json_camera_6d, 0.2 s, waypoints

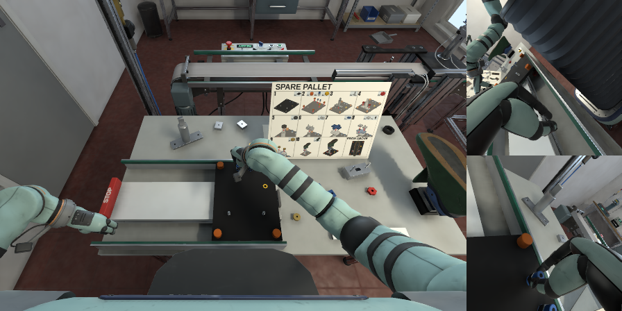R 17 36 736, 0 57 82, -50 -71 49, 3, tips 13 27 104, 13 49 106, 5 38 53. L -346 212 574, 0 57 82, -100 1 -1, 0, tips 12 -31 104, 13 -48 106, 6 -36 62. Base. Head 0 54. Camera 718, 0 -57 -82
{"right": {"position": [0.017, 0.036, 0.736], "rotation": [-0.866, 0.412, -0.284, -0.500, -0.714, 0.490], "gripper": 0.003, "thumb": [0.013, 0.027, 0.104], "index": [0.013, 0.049, 0.106], "middle": [0.005, 0.038, 0.053]}, "left": {"position": [-0.346, 0.212, 0.574], "rotation": [0.010, 0.823, -0.568, -1.000, 0.008, -0.006], "gripper": 0.000, "thumb": [0.012, -0.031, 0.104], "index": [0.013, -0.048, 0.106], "middle": [0.006, -0.036, 0.062]}, "base": [0.000, 0.000, 0.000], "head": [0.001, 0.948]}

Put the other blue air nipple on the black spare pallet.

{"right": {"position": [0.017, 0.036, 0.736], "rotation": [-0.867, 0.409, -0.285, -0.499, -0.716, 0.489], "gripper": 0.006, "thumb": [0.014, 0.025, 0.104], "index": [0.013, 0.051, 0.106], "middle": [0.005, 0.038, 0.053]}, "left": {"position": [-0.347, 0.212, 0.574], "rotation": [0.012, 0.824, -0.567, -1.000, 0.011, -0.005], "gripper": 0.000, "thumb": [0.012, -0.030, 0.105], "index": [0.013, -0.048, 0.106], "middle": [0.006, -0.036, 0.062]}, "base": [0.000, 0.000, 0.000], "head": [0.001, 0.948]}
